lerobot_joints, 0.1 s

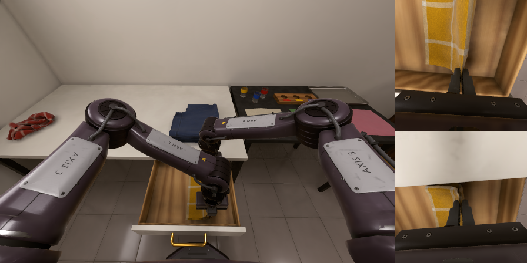R joints 91 13 -119 83 -62 4 -19, 487 -49 773, 0 0 -100, 0 -100 0, 5. L joints 91 -2 -118 103 -63 -6 14, 311 -49 772, 0 0 -100, 0 -100 0, 4. Torso joints 694. Base. Head 0 46. Camera 137 0 1406, 69 0 -72, 0 -100 0
{"right_j1.pos": 91.1, "right_j2.pos": 13.0, "right_j3.pos": -118.6, "right_j4.pos": 83.2, "right_j5.pos": -61.6, "right_j6.pos": 4.2, "right_j7.pos": -18.9, "right_grip.pos": 4, "left_j1.pos": 90.5, "left_j2.pos": -2.1, "left_j3.pos": -117.7, "left_j4.pos": 103.5, "left_j5.pos": -63.0, "left_j6.pos": -5.7, "left_j7.pos": 13.8, "left_grip.pos": 4, "t1.pos": 694.2, "forward.pos": 0.0, "left.pos": 0.0, "turn_left.pos": 0.0, "pan.pos": 0.1, "tilt.pos": 45.8}

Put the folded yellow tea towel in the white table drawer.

{"right_j1.pos": 90.3, "right_j2.pos": 14.1, "right_j3.pos": -119.5, "right_j4.pos": 83.1, "right_j5.pos": -60.5, "right_j6.pos": 3.4, "right_j7.pos": -19.9, "right_grip.pos": 5, "left_j1.pos": 89.1, "left_j2.pos": -4.2, "left_j3.pos": -118.2, "left_j4.pos": 100.7, "left_j5.pos": -62.5, "left_j6.pos": -6.0, "left_j7.pos": 13.4, "left_grip.pos": 4, "t1.pos": 694.2, "forward.pos": 0.1, "left.pos": 0.2, "turn_left.pos": 0.0, "pan.pos": 0.1, "tilt.pos": 45.9}
